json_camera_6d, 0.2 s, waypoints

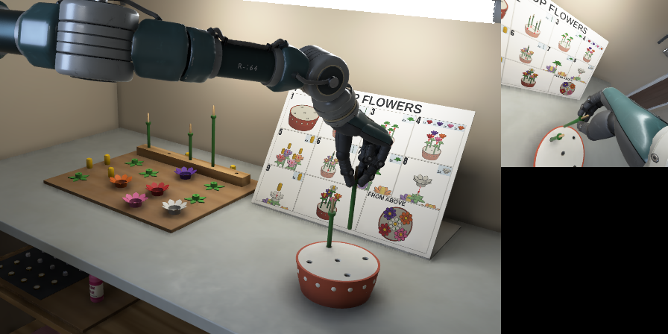R 178 19 1011, -3 92 39, 87 -16 46, 5, tips 15 38 124, 24 60 125, 6 56 125, -10 43 56, -22 42 51. Base. Camera 543, 3 -94 -34
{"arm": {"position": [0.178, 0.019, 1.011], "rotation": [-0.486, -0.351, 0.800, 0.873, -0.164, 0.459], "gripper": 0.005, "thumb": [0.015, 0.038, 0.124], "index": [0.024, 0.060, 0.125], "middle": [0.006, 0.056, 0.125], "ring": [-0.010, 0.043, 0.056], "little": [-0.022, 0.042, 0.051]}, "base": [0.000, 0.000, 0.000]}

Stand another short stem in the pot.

{"arm": {"position": [0.194, 0.039, 0.979], "rotation": [-0.486, -0.355, 0.798, 0.874, -0.172, 0.455], "gripper": 0.000, "thumb": [0.016, 0.047, 0.121], "index": [0.022, 0.052, 0.122], "middle": [0.006, 0.054, 0.124], "ring": [-0.010, 0.042, 0.056], "little": [-0.021, 0.041, 0.052]}, "base": [0.000, 0.000, 0.000]}
